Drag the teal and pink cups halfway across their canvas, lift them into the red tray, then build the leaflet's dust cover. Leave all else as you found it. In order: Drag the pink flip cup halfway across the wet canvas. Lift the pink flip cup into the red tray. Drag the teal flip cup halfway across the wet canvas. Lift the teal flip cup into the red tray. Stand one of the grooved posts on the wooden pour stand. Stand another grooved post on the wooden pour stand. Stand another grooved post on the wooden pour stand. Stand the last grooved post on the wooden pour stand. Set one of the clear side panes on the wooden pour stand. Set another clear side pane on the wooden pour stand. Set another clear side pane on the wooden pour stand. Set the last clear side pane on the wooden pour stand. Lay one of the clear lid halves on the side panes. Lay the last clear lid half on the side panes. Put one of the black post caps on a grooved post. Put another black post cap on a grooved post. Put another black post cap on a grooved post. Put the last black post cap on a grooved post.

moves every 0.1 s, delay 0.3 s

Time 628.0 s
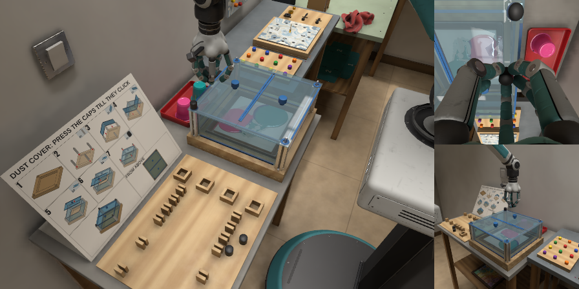C547 R497642456500600499486501599019t500482647i517494647m510514647r489514648l468490647e566524404

R521505543l505501500
R521507543l505501500
R521509544l505502500
R521509543l505502500
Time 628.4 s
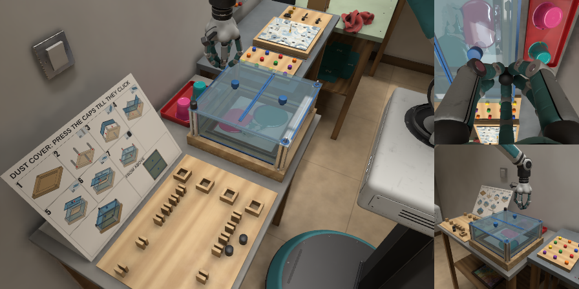C547 R507643477501600499486501599019t500482647i517494647m510514647r489514648l475492647e568528413

R519508538l506502500
R516506533l506502500
R512503523l506502500
R507502514l506502499
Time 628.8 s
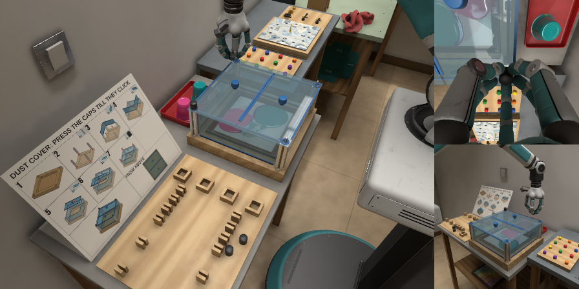C547 R514646493501600499486501599019t500482647i517494647m510514647r489514648l480494647e570536422

R503500506t500505498i495502498m497496498r505495497l505502497
R502500501501500500500t500510495i487504493m492489493r509488492l512504492
R501498499t500515491i480507487m487483487r513482486l519506487
Rt500515491i479507486m486482486r513481485l520506487
